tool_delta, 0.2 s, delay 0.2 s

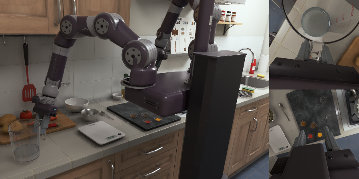R 123 290 1417, -19 94 29, 85 0 53, 50. L -386 503 962, -19 91 -37, -89 0 46, 26. Base. Camera 603, 2 29 96, 100 -6 0

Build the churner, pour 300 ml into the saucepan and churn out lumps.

R500500500 L492500519500501500474 B500500500
